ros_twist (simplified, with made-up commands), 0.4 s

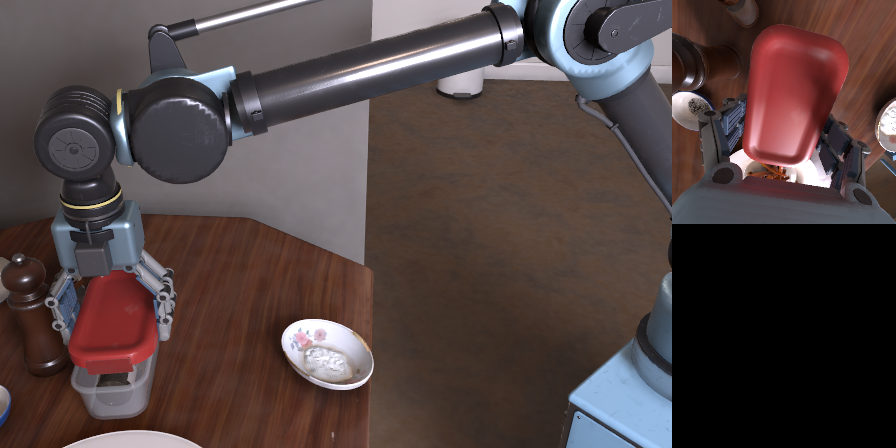R 680 748 99, 1 -1 -100, -60 -80 0, 97. Camera 29 980 645, 63 -56 -53, -66 -75 0

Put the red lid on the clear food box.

twist: {linear: {x: -0.005, y: 0.010, z: -0.003}, angular: {x: 0.00, y: 0.01, z: 0.01}}
gripper: {position: 0.091}
